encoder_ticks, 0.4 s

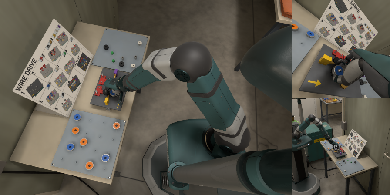R joints -56 38 117 -12 -1, 346 454 944, 2 0 -100, 54 84 0, 20, tips 15 23 124, 15 72 126, 6 45 63. Torso joints 728. Base. Camera -61 329 1827, 39 -5 -92, -2 -100 5
1408,2478,3379,1911,2032,20,15,23,124,15,72,126,6,45,63,728,0,0,2048

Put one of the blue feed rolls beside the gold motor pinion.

1408,2481,3379,1907,2032,5,16,30,123,16,64,124,6,45,62,728,0,0,2048
